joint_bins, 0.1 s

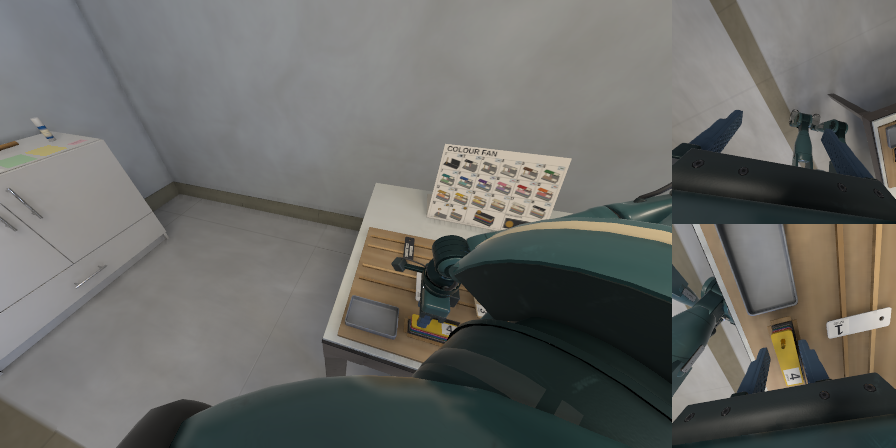R joints 70 102 -113 139 -122 60 7, 198 -370 95, 0 0 -100, 60 -80 0, 41. L joints 141 64 -124 105 113 -97 36, 405 340 400, 0 0 -100, 0 -100 0, 110. Torso joints 342. Base. Head -35 41. Camera 99 -48 613, 62 -43 -66, -57 -82 0

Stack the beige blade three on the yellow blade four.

127 138 135 124 139 128 123 94 128 128 128 128 128 128 128 255 128 128 128 128 128 128
